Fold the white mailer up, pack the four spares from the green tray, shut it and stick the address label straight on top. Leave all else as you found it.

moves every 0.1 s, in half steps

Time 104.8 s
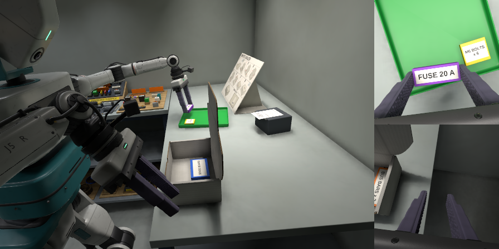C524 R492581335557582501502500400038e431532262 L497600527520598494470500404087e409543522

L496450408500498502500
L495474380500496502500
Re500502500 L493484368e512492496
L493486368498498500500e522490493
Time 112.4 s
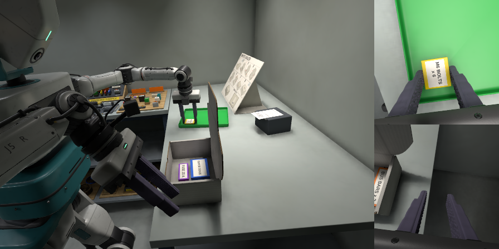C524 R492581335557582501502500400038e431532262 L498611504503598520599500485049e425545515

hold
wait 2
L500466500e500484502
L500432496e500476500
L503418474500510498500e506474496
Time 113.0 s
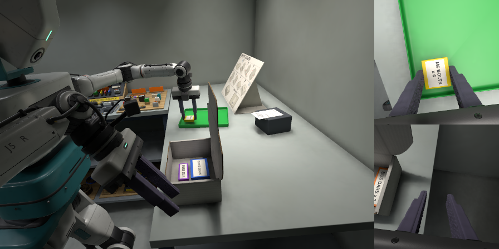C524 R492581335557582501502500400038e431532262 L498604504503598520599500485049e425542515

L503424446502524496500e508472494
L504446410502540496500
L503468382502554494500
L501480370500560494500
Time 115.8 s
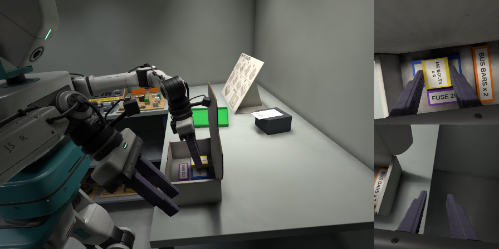C524 R492581335557582501502500400038e431531262 L506605403520598501503500400049e461541471

L500532500500502500510e500514502
L500516500
hold
hold
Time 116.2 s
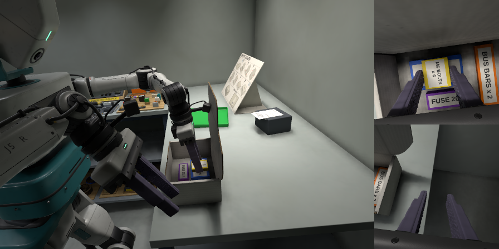C524 R492581335557582501502500400038e431532262 L506608403521598501502500400059e461543471

hold
hold
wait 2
L498468500
L496434500
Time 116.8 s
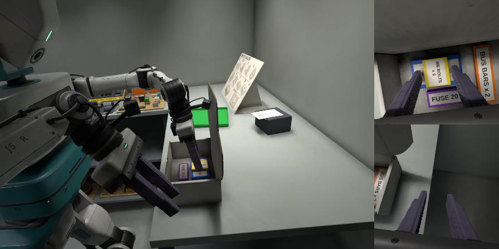C524 R492581335557582501502500400038e431532262 L505603403521598500502500400059e460542471

L494406502
L492396510500498498495
L481420544500498488500
L468456581501500478489e458478591
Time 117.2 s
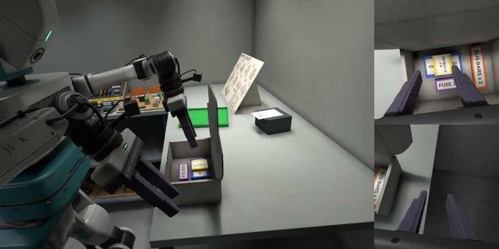C524 R492581334557582501502500400038e431532262 L502585410527596500503500400056e458533476

L462480607501500472500e437492617
L459488611501500470495e423506618
L459492609503500470500e411512612
L462492603503500472497e402514602
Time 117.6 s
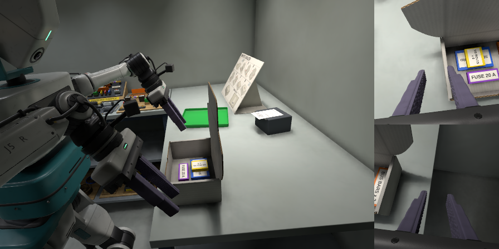C524 R492581335557582501503500400038e431532262 L493582434549587501502500400040e442533501

L470494583501500478500
L479496560500500484500
L487498532
hold
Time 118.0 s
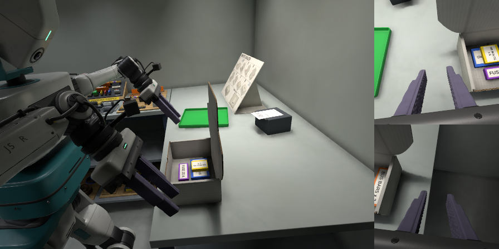C524 R492581335557582501502500400038e431532262 L489581445558582501502499400040e426536514

hold
hold
B499500500
B491500500
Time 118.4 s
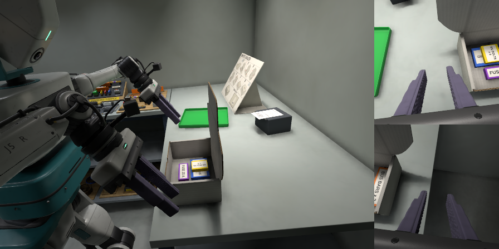C524 R491581335557582501502500400038e431532262 L489581445557582501502500400040e426536514

B480500500
B474500500
B480500500
hold
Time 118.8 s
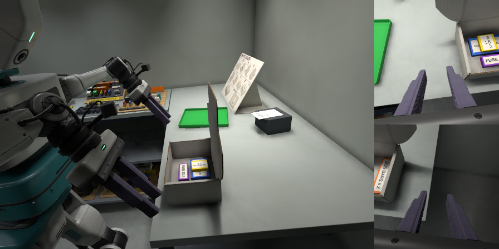C524 R481580334558582501502500400038e422532262 L479580444557582501502500400040e417536514

hold
hold
hold
hold
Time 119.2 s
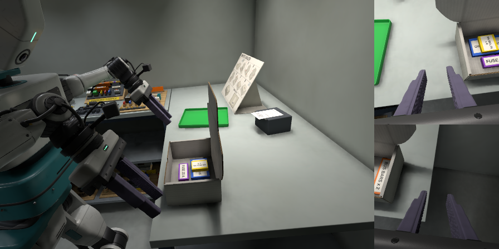C524 R483581334557582501502500400038e422532262 L480581444557582501502500400040e417536514

hold
hold
R500492500e500492500 L500492500e500492500
R500478500e500478500 L500478500e500478500
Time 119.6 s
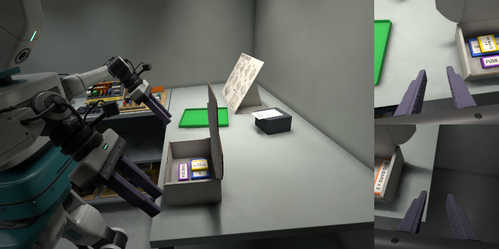C524 R483579334557582501502500400038e422531262 L480579444557582501502500400040e417535514

R500462500e500464500 L500462500e500464500
R500452500e500456500 L500452500e500456500
R500448500e500454500 L500448500e500454500
R500452500e500456500 L500452500e500456500
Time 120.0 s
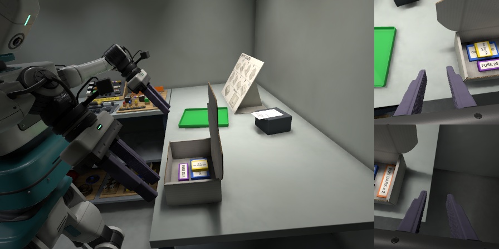C524 R483569334557582501502500400038e422522262 L480569444557582501502500400040e417526514

R500458500e500458500 L500458500e500458500
R500462500e500460500 L500462500e500460500
R500464500e500462500 L500464500e500462500
R500466500e500464500 L500466500e500464500
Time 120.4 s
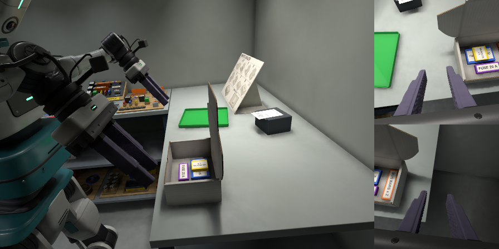C524 R483560334557582501502500400038e422513262 L480560444557582501502500400040e417517514

R500474500e500468500 L500476500e500468500
Re500482500 L500490500e500482502
hold
L500500500
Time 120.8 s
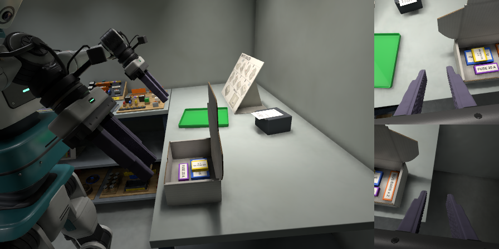C524 R483558334557582501502500400038e422509262 L480558444557582501502500400040e417513514

hold
hold
R518496512496480502503 L518496494504520502500
R537494525492458504504 L538494489508542502503
R549494531490446504500 L548494487510554504500
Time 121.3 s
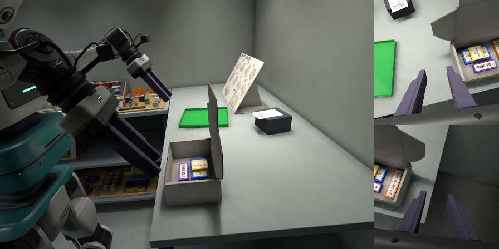C524 R486557337555583507518497402042e423509262 L484557443556583495487503401040e416514514

R551494533490440504500 L552494485512560504505
R551492533488438504500 L554494483512562504500
R553494533488436502503 L552494483512562504504
R553494535488436502500e535494529 L552494485512564502500
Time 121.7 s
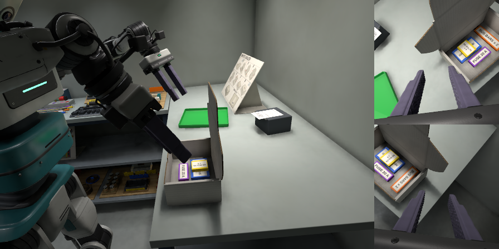C524 R498556344545586524560490421045e428510266 L496556440546586479444509418046e420514512

R551492533488438504500e543488539 L550494487512564502500
R549492531488438504500 L550492487512562502500
R549494531488438502503 L550492487512562502500
R549494529488438502500 L550494489512562502500e559486443
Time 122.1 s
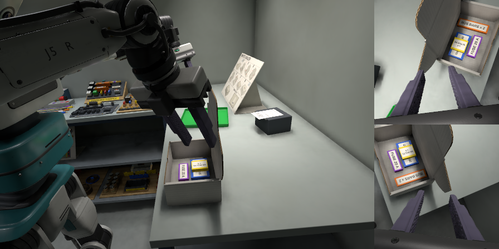C524 R509554352528590534590488458048e439508276 L507554437530590467412513454046e430514504

R549494527488438502500 L550494491512562502504
R543496523490446502500 L544494495512554502500
R536496519492456502500 L536498495510542502500
R520498508494476500500 L520498498506524500500
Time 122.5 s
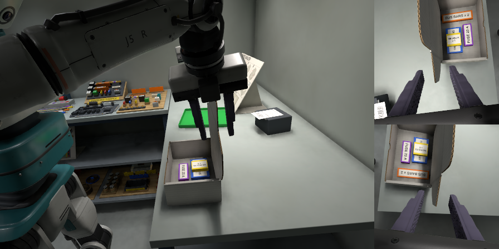C524 R518554357511593535599489499048e450508293 L516554435513593466401511494050e442511489

R508498502 L506498500
hold
R500498500500500498500
L502500502
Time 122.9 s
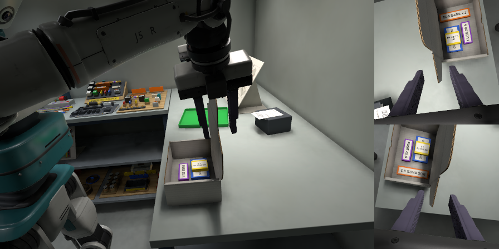C524 R519553358510593534599488503048e450507295 L517553435512593466401512498050e443511488

hold
R500500498
hold
hold
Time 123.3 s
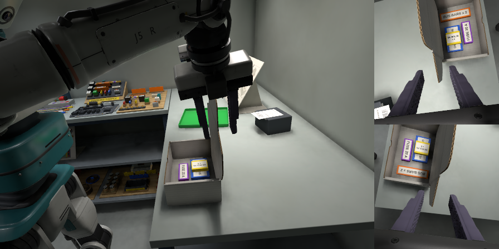C524 R519553358511593534599488503048e450507295 L517553435512593466401512497050e443510488

R500516500500500506497 L502516500500502506495
R500532500500502512490 L502532500500502512488
R500544502500502516500 L504542500500502514500
R500544502500502514482 L504544500500502514481
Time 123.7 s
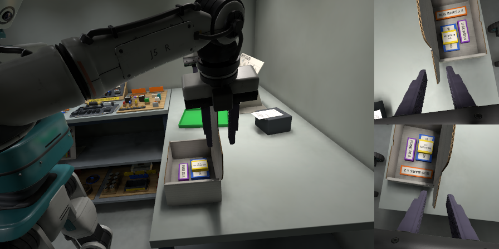C524 R519561358502594534600497502030e452510298 L518560435504594466400503499031e446513484

R498538502500500510500 L502540500500500510500
R500532500500500504492 L500534500500500504492
R500530500e498506496 L500528502
R500524498e498504494 L500526502
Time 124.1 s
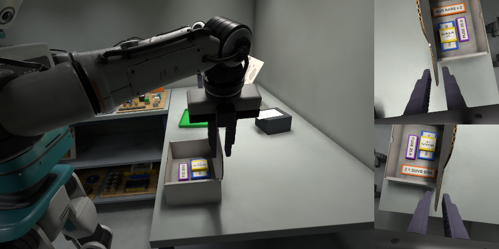C524 R519568358499594534600500501022e453513300 L518567435500594466400500499023e447516481

R500512498 L500516500
R500504500500500500478 L500504500500500500478
hold
L500500500
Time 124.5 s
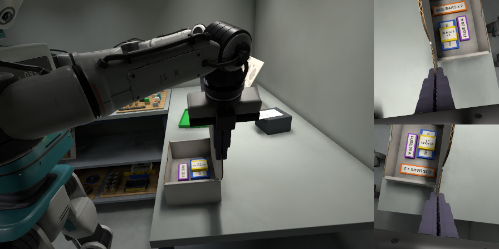C524 R519569358500594534600500501002e453514300 L518569435500594465400500499002e447517482

hold
R498500500500504500500 L500500500500496500500
R492500502500518500500 L494500498500482500500e489496522
R488500502500534500500 L488500498500466500500
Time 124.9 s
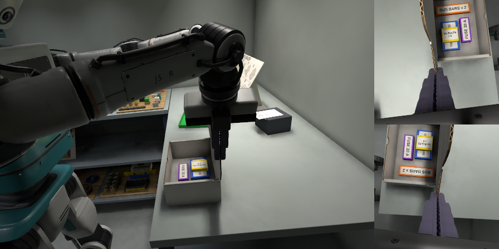C524 R518569358503594534600500491002e452514297 L517569435504594466401500490002e446517484

R486500504500544500500 L484500496500454500500
R486500506500550502500 L484500494500448502500
R488500508500554502500 L486500492500446502500
R488500512500556500500 L488500490500446502500e479488526
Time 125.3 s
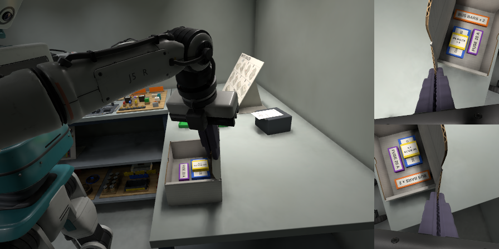C524 R515569359516594530589500454002e448513289 L514569434517594470412500452002e440517493

R490500514500554500500e492482490 L488500488500446500500
R490500514500554500500e496478498 L490500486500444500500
R492500516502554498500e500480504 L490500484500444500500
R492502518502554498500 L492500484500446498500
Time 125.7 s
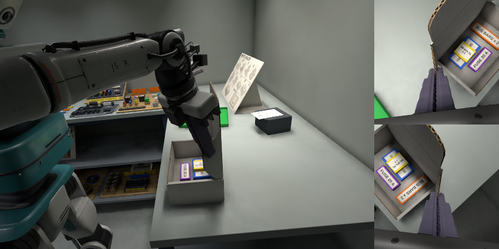C524 R512569362528593522563499422002e447509288 L511569431529593479440501420002e438514496

R494502520502552496500 L492502482498448498500
R496502518502550494500 L494502482498448496500
R496504520502552492500 L492504480498448492500
R494506520504552488500 L490506480496448490500
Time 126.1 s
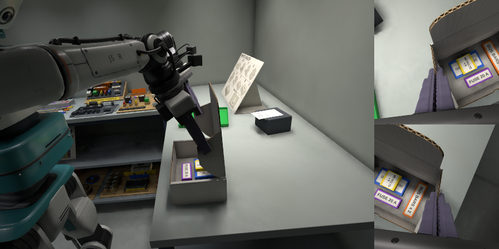C524 R511570366540591509527498404002e449506292 L510570427540591492476502403002e439513494

R488510520506550482500e509488524 L488510480494450482500
R486516518507544474500 L484514484495456474500
R480524512507528462500 L478524489495470462500
R474534503505514452500 L474532495497486452500
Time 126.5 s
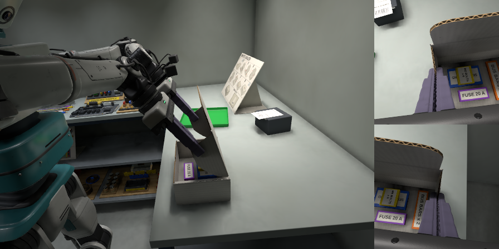C524 R507574369562578500501500400002e451505297 L506574424562578502504500400002e441515493

R474538499503506450500 L474538497499494450500
R478540499501502452500 L480538500501498452500
R484542500501500450500e517558532 L484542502501498452500
R486544500501500450500 L486544502501498450500
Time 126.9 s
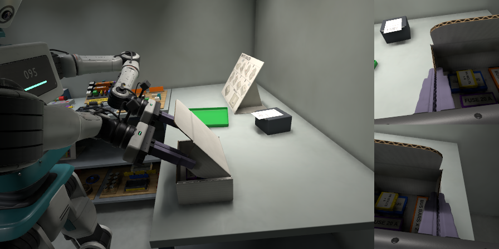C524 R502582369588548501500502400002e453516300 L501583423588548503505498400002e439528494

R490542500501502454500 L490540500501500454500e501572478
R492536500503500460500 L492534500501500460500e503560476
R494520500503500476500e498554514 L496518498501500478500
hold
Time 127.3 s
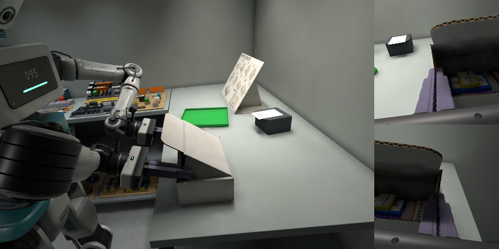C524 R500589369597526501500503400002e455532307 L499589423597526503504497400002e439541489

R500498500500500500500
L500498500
R500500502 L500498500500500500520
hold
hold
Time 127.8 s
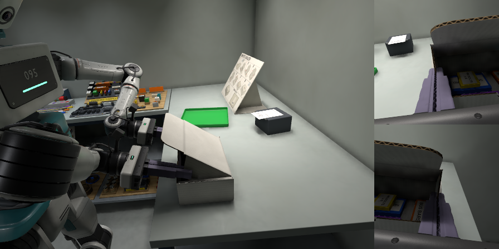C524 R500588369596526501500503400002e454532307 L499589423596526503504497400002e439541490

hold
hold
hold
L496500500
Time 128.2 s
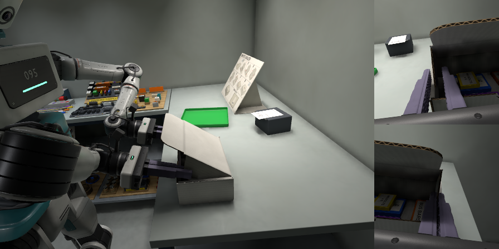C524 R500589369596526501500503400002e455532307 L499588423596526503504497400022e439541490

L470494501502500500500
L448486505500502502507
L453486531486508514500
L475488555471514527512e417430614
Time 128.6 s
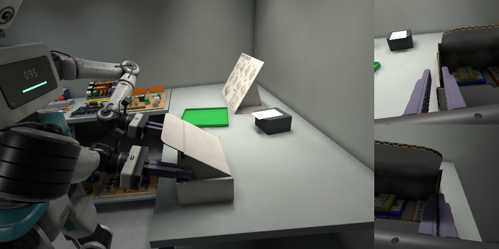C524 R500589369596526501501503400002e455532307 L490586427594533497500491400022e435539496

L499490550461518535500e395410618
L517494530455520541516
L524492517453522543500
L522490509453522543503
